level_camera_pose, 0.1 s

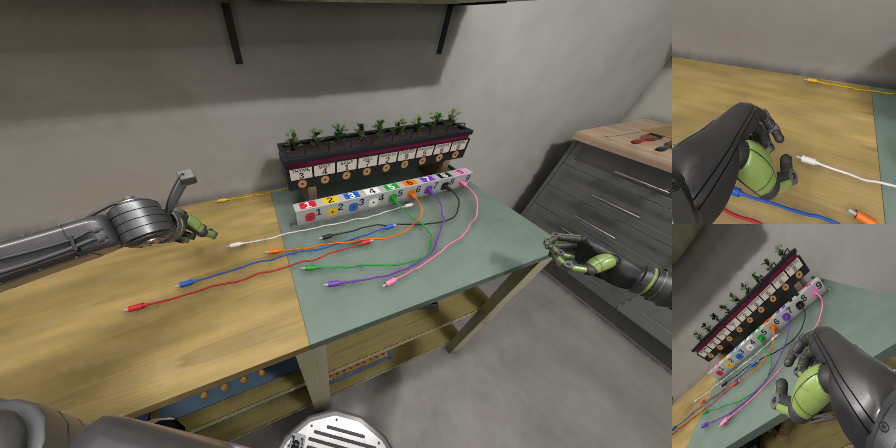R 472 388 326, -96 21 17, 17 1 98, 8, tips 17 30 106, 18 64 107, 6 44 74, -10 40 66, -22 39 60. L -323 403 411, 33 85 40, 82 -5 -57, 8, tips 18 -30 106, 18 -64 108, 6 -43 74, -10 -40 66, -21 -39 60. Base. Camera 504, 0 68 74, 100 0 0
R618597332404521517517501598008t500500500i500500500m500500500r500500500l500500500 L419601353533585540582495443008t500500500i500500500m500500500r500500500l500500500 B500500500

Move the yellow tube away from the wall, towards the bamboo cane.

R618597332404521517517501598009t500499500r500501500 L417601352533585540582494443009i500499500
